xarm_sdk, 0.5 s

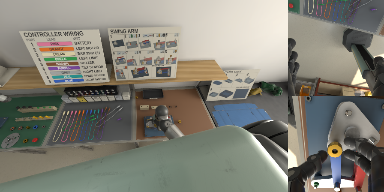R 331 -168 886, 0 0 -100, 100 0 0, 27, tips 0 -24 145, 23 22 147, 0 21 146, -23 101 131. L 361 429 1403, 0 0 -100, 0 -100 0, 126, tips 0 76 145, 23 -74 147, 0 -74 147, -23 -74 147. Base. Head -13 56. Camera 122 -14 1638, 54 -13 -83, -22 -97 0
right.set_servo_cartesian([330.6, -168.0, 886.4, -179.9, -0.3, 90.2])
right.set_gripper_position(183)
right.move_thumb(0.0, -23.8, 145.2)
right.move_index(23.0, 21.8, 146.6)
right.move_middle(0.0, 21.1, 146.2)
right.move_ring(-23.0, 100.6, 131.0)
left.set_servo_cartesian([361.1, 429.2, 1402.9, 179.9, 0.1, 0.0])
left.set_gripper_position(850)
left.move_thumb(0.0, 75.7, 144.9)
left.move_index(23.0, -74.0, 146.5)
left.move_middle(0.0, -74.0, 146.5)
left.move_ring(-23.0, -74.0, 146.5)
base.move(0.0, 0.0, 0.0)
head.move(-13.0, 55.9)

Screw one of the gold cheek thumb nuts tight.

right.set_servo_cartesian([331.1, -168.1, 885.0, -179.7, 0.3, 89.6])
right.set_gripper_position(89)
right.move_thumb(0.0, -18.0, 144.8)
right.move_index(23.0, 14.3, 146.6)
right.move_middle(0.0, 13.3, 147.0)
right.move_ring(-23.0, 103.0, 128.7)
left.set_servo_cartesian([360.9, 429.1, 1403.0, 179.9, 0.1, 0.0])
base.move(0.0, 0.1, 0.0)
head.move(-12.9, 55.9)
